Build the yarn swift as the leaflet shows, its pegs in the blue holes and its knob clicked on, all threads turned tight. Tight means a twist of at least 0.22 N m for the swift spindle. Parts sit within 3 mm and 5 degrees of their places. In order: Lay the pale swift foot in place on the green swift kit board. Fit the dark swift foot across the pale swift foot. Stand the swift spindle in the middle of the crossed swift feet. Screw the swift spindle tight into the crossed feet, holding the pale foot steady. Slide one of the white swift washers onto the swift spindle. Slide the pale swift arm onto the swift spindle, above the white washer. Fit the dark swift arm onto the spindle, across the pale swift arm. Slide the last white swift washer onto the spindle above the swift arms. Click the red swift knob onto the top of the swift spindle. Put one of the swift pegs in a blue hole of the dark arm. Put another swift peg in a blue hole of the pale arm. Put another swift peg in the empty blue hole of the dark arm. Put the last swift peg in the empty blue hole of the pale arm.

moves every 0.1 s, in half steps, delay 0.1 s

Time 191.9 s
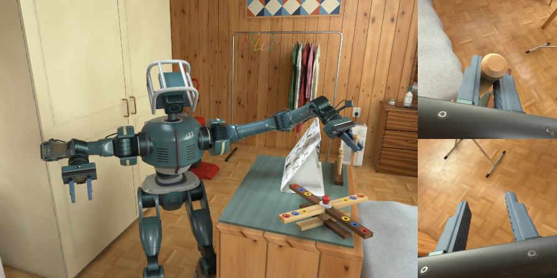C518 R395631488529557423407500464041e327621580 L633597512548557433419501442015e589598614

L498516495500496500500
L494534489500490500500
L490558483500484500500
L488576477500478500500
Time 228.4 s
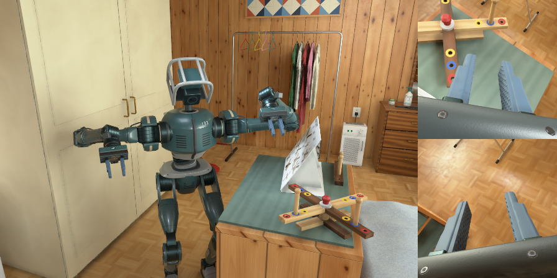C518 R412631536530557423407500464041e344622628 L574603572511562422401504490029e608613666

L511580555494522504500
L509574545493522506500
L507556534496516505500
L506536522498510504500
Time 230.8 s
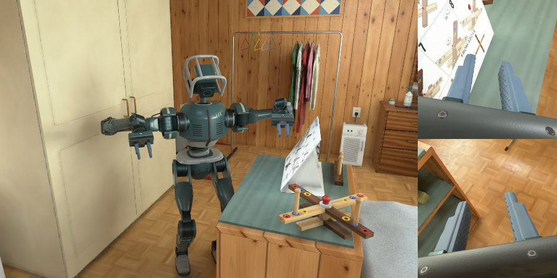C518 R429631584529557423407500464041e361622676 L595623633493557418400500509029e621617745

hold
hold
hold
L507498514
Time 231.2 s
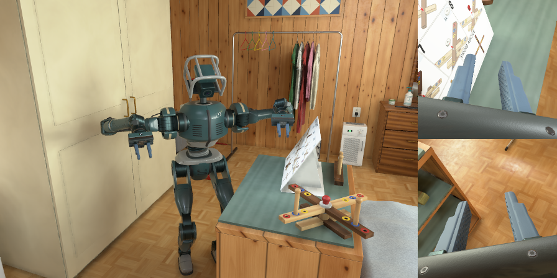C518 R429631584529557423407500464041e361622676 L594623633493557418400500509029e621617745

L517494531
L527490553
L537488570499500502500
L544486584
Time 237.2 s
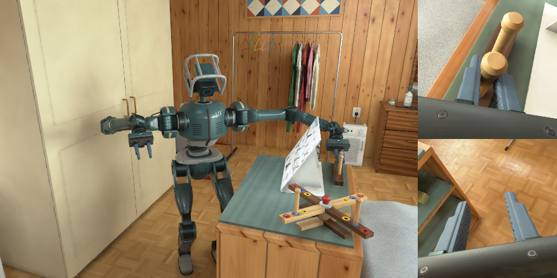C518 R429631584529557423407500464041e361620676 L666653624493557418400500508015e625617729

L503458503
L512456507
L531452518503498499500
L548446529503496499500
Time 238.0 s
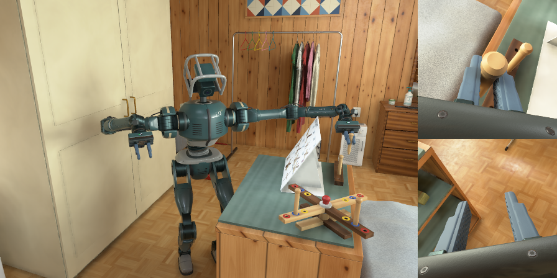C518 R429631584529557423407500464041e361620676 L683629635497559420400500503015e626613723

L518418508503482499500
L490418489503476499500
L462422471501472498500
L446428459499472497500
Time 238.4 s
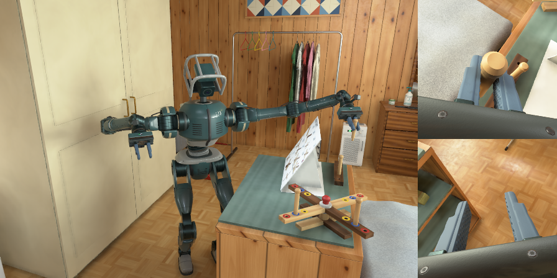C518 R429631584529557423407500464041e361620676 L682612633511561421401501487015e625609723

L435432454499472497500e498482506
L432434451499472497500
L433436447499472497500
L433442443500472500500
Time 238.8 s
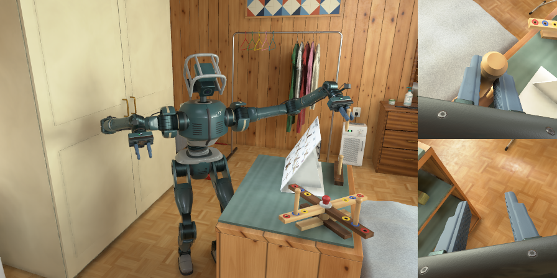C518 R429631584529557423407500464041e361620676 L668597623529560426406503466015e625604721

L435444437500472500500
L439446435498474499500
L439450430498476499500
L440452426498476499500
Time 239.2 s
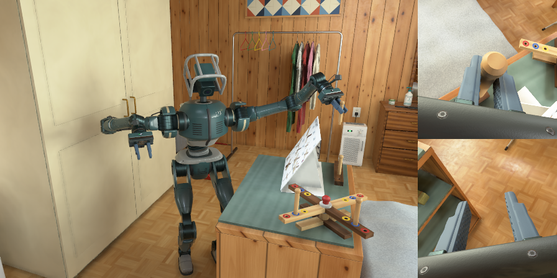C518 R429631584529557423407500464041e361620676 L654585608544560433415504448015e622594707

L444456424499476497500e457438418
L445460420499478497500
L446462418498480499500
L446468414498480499500
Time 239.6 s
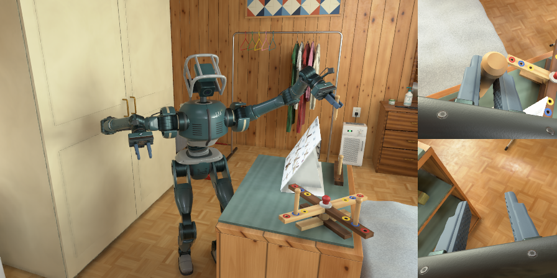C518 R429631584529557423407500464041e361620676 L642576590555559441425504434015e611581687

L446478414498480499500
L443488415498482499500
L441506420498484499500
L440524426498484499500
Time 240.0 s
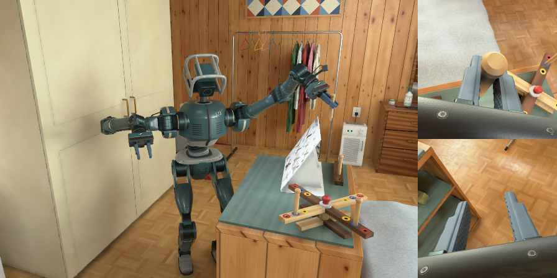C518 R429631584529557423407500464041e361620676 L630574571563558449435504424015e591577666

L443544434498488499500
L444560443498492499500
L450576455498494499500
L453588462497496501500
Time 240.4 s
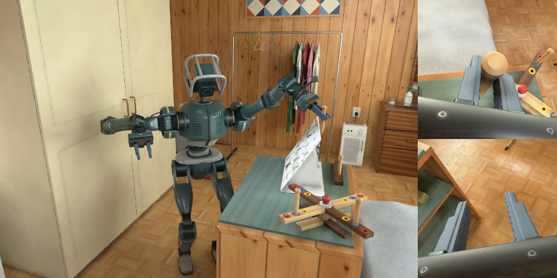C518 R429631584529557423407500464041e361620676 L618586559567557453441503419015e579582654

L456596470
L460598476499498502500
L461600479
L459600478499500502500
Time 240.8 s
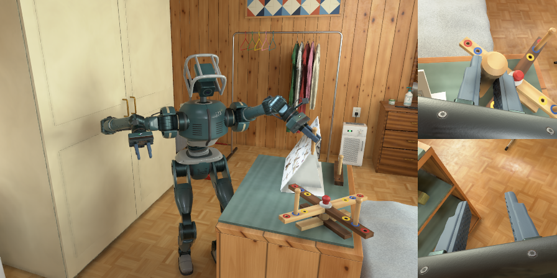C518 R429631584529557423407500464041e361620676 L608611552568557454442502418015e581591651

L461596479
L465590481499500502500
L473578486499500502500
L486564492
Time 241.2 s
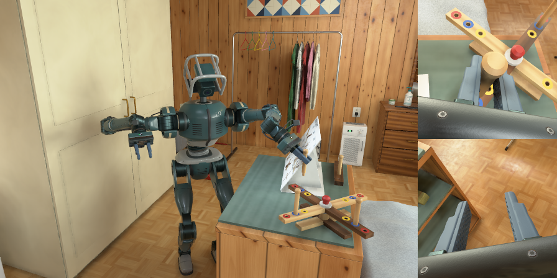C518 R429631584529557423407500464041e361620676 L601628549567557453443501418015e580599648

L493550495
L496538498
L499518502
L502506501
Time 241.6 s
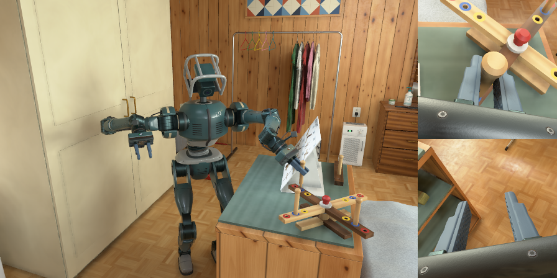C518 R429631584529557423407500464041e361620676 L601636548567557453442501418015e580603647

hold
hold
L503504503498500499509
L504510506
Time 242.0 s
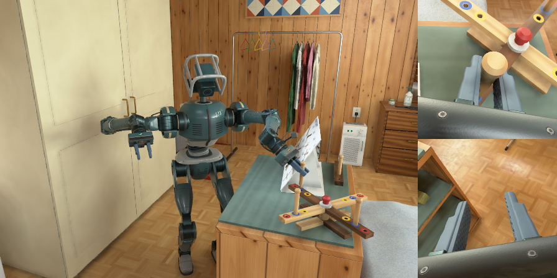C518 R429631584529557423407500464041e361620676 L601637548567557453442500418015e581603647

L505512504
L502510501502500501509
L500504500500500500509
L497500501
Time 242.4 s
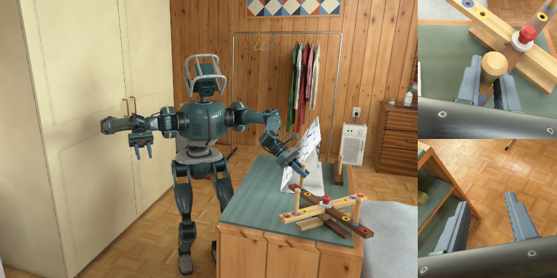C518 R429631584529557423407500464041e361620676 L601639549567557453442500418016e582603648

L500500500500500500509
L500500500
hold
L500502500
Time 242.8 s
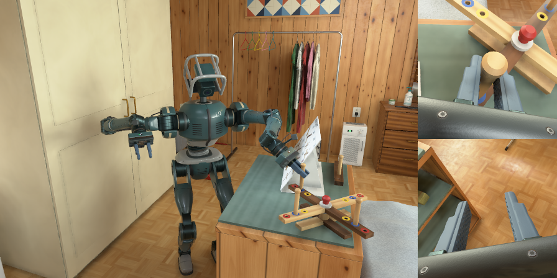C518 R429631584529557423407500464041e361620676 L601639549567557453442500418016e582603648

hold
L500504500
L500504500
hold
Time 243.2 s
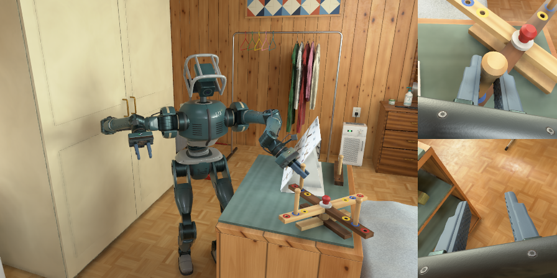C518 R429631584529557423407500464041e361620676 L601639549567557453442500418016e582604648

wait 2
L500502500
hold
L500504500
hold
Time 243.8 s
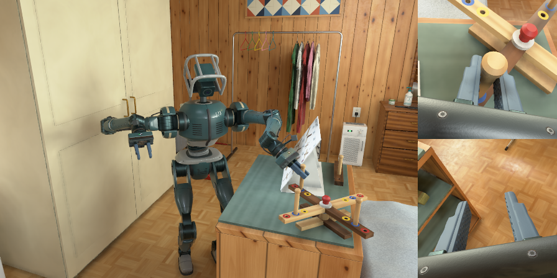C518 R429631584529557423407500464041e361620676 L601640549567557453442500418016e582604648

hold
hold
L500498500
hold
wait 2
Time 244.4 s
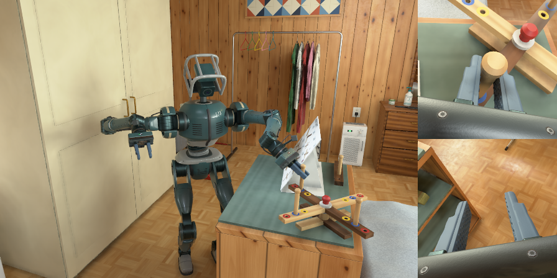C518 R429631584529557423407500464041e361620676 L601640549567557453442500418016e582604648

L500502500
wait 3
L500502500
hold
L500502500
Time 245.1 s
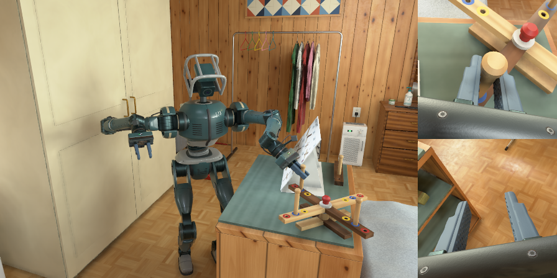C518 R429631584529557423407500464041e361620676 L601640549567557453442500418016e582604648

L500502500
L500504500
hold
L500502500
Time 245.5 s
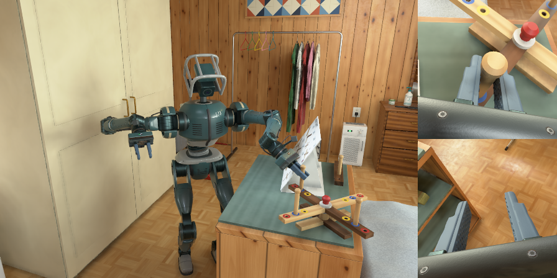C518 R429631584529557423407500464041e361620676 L601641549567557453442500418016e582605648

hold
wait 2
L500502500
L500504500
L500506500
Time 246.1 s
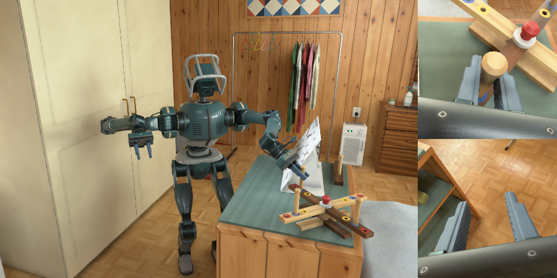C518 R429631584529557423407500464041e361620676 L601641549567557453442500418016e582605648

L500506500
L500506500
L500506500
hold
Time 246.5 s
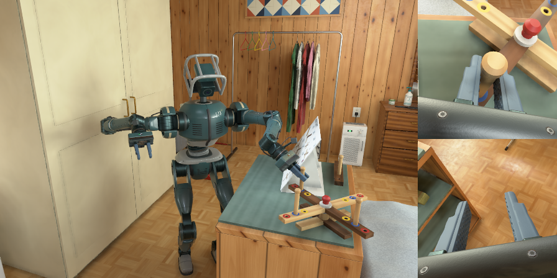C518 R429631584529557423407500464041e361620676 L601643549567557453442500418016e582605648

hold
hold
L500500500500500500518
hold
hold
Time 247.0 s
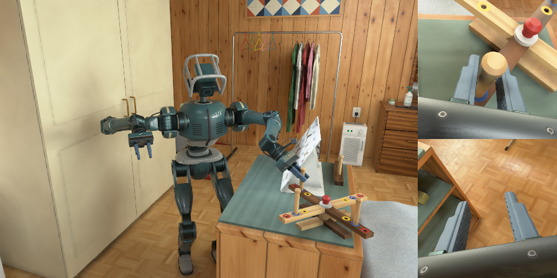C518 R429631584529557423407500464041e361620676 L601643549567557453442500418030e582606648

hold
hold
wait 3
L487494510
L474488519e508478508
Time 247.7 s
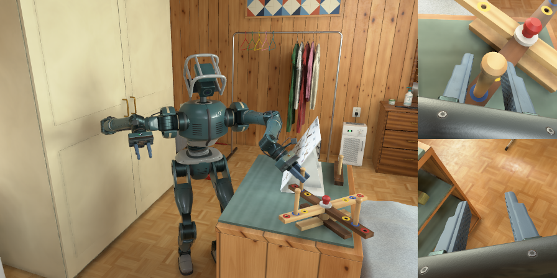C518 R429631584529557423407500464041e361620676 L600643550567557453442500418034e583605648

L464482528
L460478537
L461470551502504501500
L466460564502510501500
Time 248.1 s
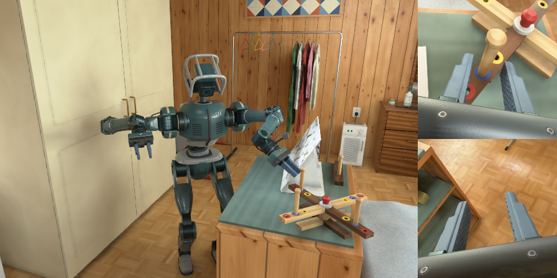C518 R429631584529557423407500464041e361621676 L592638558567557452441501419034e587598652

L469454578500512500500
L474452587500514500500
L487454592502514501500
L504458597502512501500e560468574
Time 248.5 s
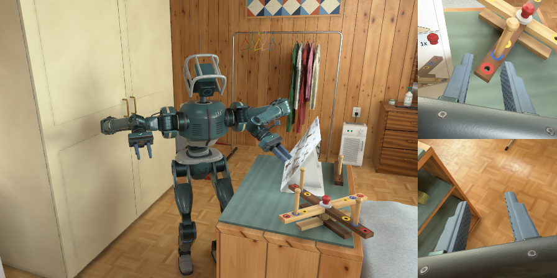C518 R429631584529557423407500464041e361621676 L586626579561557445432501426034e599590665

L521466598502508501500
L531472600502506501500
L536474598502508501500
L541474598502508501500
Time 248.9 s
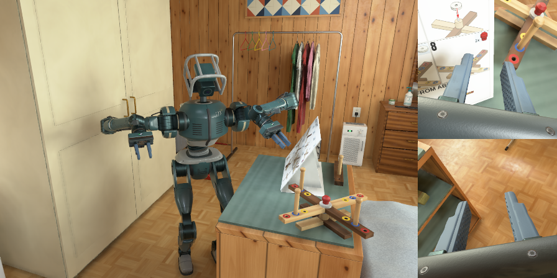C518 R429631584529557423407500464041e361620676 L591620598557557442428500430034e612588684

L542476599500506500500
L541476598500506500500e542522605
L541474598502506501500
L539474597502506501500
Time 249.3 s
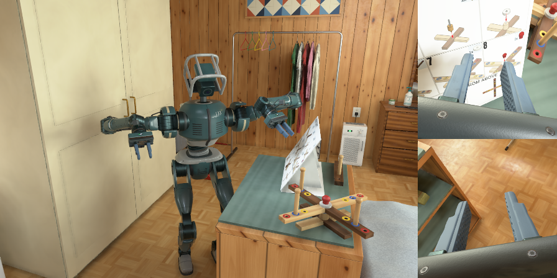C518 R429631584529557423407500464041e361620676 L599615619554558438425500434034e622593707

L541476598500506500500
L541476598500506500500
L541474598502506501500
L538474599502506501500
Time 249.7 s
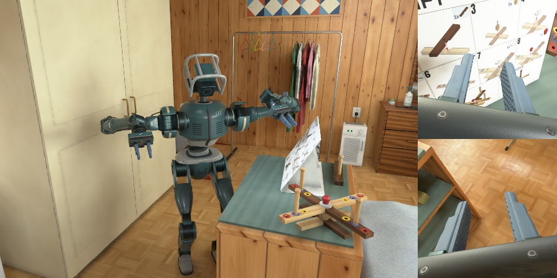C518 R429631584529557423407500464041e361620676 L608608644550558435421500439034e625608728

L535474600502508501500
L531472600502510501500
L524470602504510502500
L519468602504512500500
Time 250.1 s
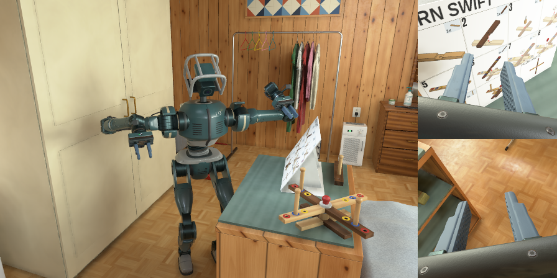C518 R429631584529557423407500464041e361620676 L613603663545559433417500444034e622623742

L520464600504512500500e484534537
L525462600504510502500e482514536
L532458597e487508529
L544456591500502500500e483496534
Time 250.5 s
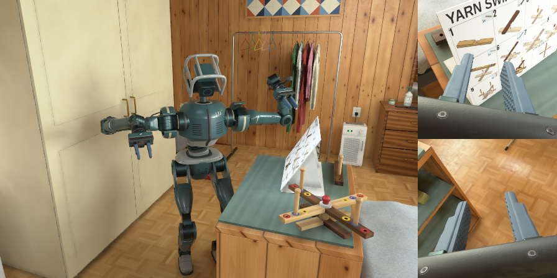C518 R429631584529557423407500464041e361621676 L618595685540560431413500450034e618628749

L552454586e479486543
L558452584498500499500e473480552
L558450582496498498500e476478546
L557452579e475470544
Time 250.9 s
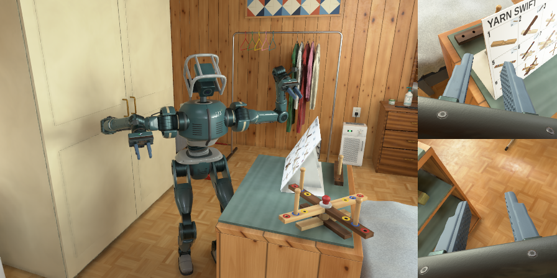C518 R429631584529557423407500464041e361621676 L631583706540559430413500450034e613625759

L552458572499498497500e473470543
L547462564496496498500e466466549
L534472547e465472546
Re501496498 L521480531e471478533
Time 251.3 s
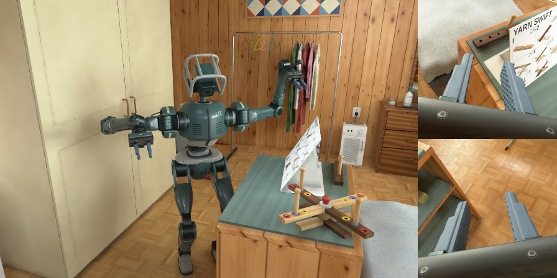C518 R429631584529557423407500464041e361620676 L640576718542558430414500449034e606618769

L512490514e484488517
L505498504
hold
hold
hold
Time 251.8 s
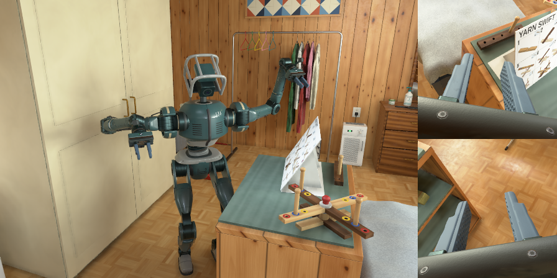C518 R429631584529557423407500464041e361620676 L641575719542557430414500448034e604616771

B498501496
B494503489
B488506480
L499500502 B483510472
B478512465
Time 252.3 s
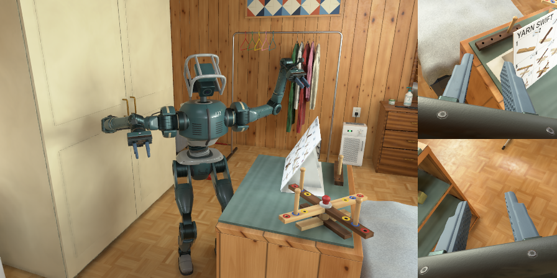C518 R423631593525557422405500470041e361620689 L642575716538557428412500453034e608616770

B474515458
B471517451
B467519445
B464522439
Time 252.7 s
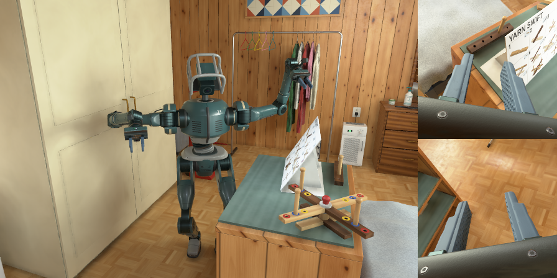C518 R412631614515557419402500482041e363620722 L644575709529557423407500465034e619616766

B461524434
B458525430
B456527426
B455528423
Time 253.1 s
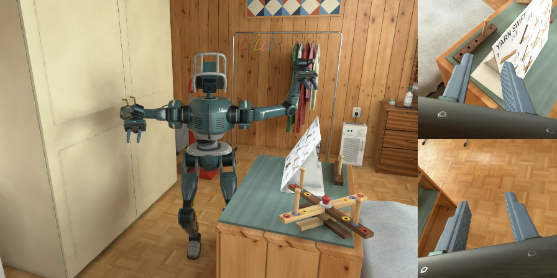C518 R398631658496557418400500505041e374620770 L647575695510557419401500488034e634616758

B453529420
B452529419
B452530419
B452530418
